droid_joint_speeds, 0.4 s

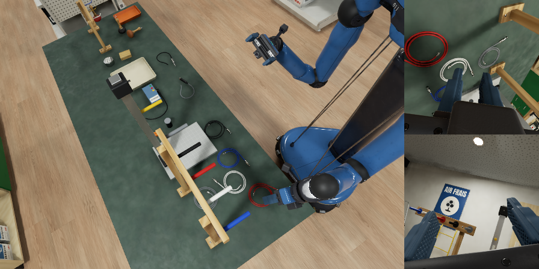R joints 25 -1 140 99 -48 92, 463 -212 439, 63 52 58, 27 -84 47, 94. L joints 10 24 115 20 -106 88, 611 235 177, 54 -24 -81, 83 1 56, 26. Torso joints 575. Camera 813 390 1091, -6 -48 -87, -93 34 -12

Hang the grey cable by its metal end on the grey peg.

[0.01, 0.01, -0.01, 0.02, 0.00, -0.02, 0.00, -0.27, 0.30, -0.44, -0.46, 0.07, -0.58, 0.72, 0.000]
